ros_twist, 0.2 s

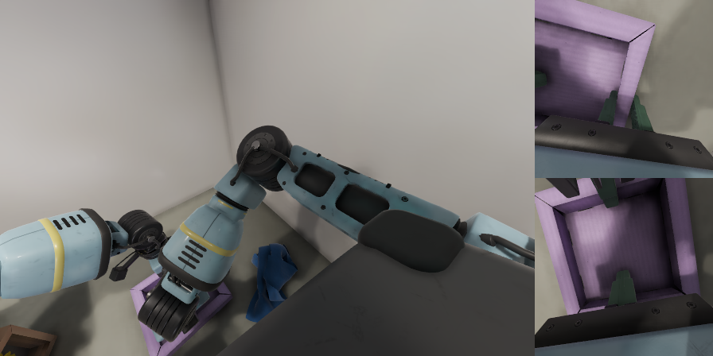R 377 55 16, 30 5 -95, 18 -98 0, 0. L 511 72 19, 2 1 -100, 99 16 2, 24. Base. Camera 150 -47 583, 64 -41 -65, -55 -84 0

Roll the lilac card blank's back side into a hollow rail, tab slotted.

right_twist: {linear: {x: 0.000, y: 0.000, z: 0.000}, angular: {x: 0.00, y: 0.00, z: 0.00}}
right_gripper: {position: 0.000}
left_twist: {linear: {x: 0.004, y: 0.000, z: -0.009}, angular: {x: -0.01, y: 0.00, z: 0.02}}
left_gripper: {position: 0.021}
cmd_vel: {linear: {x: 0.000, y: 0.000}, angular: {z: 0.00}}
